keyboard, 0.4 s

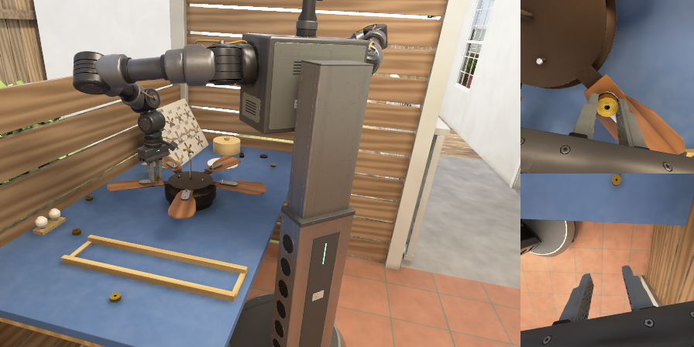R 273 370 1642, 0 100 0, -3 0 100, 40. L -368 548 1226, 0 100 0, -53 0 -85, 25. Base. Camera 1436, 2 39 92, 100 -6 0

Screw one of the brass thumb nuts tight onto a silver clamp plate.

L> e50 x10
